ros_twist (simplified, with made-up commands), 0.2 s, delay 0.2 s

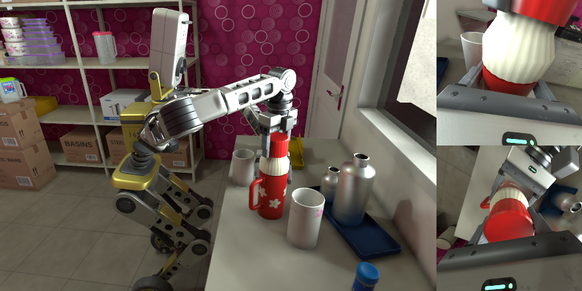R 437 -302 975, 0 0 -100, 80 61 0, 72. L 436 -311 876, -12 -98 -15, -99 12 0, 88. Base. Camera 296 -1010 1340, -4 90 -44, 100 3 -2

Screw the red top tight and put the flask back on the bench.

right_twist: {linear: {x: -0.001, y: 0.000, z: -0.001}, angular: {x: 0.00, y: 0.00, z: -2.06}}
right_gripper: {position: 0.069}
left_twist: {linear: {x: 0.000, y: 0.000, z: 0.000}, angular: {x: 0.00, y: 0.00, z: 0.00}}
left_gripper: {position: 0.078}
cmd_vel: {linear: {x: 0.000, y: 0.000}, angular: {z: 0.00}}
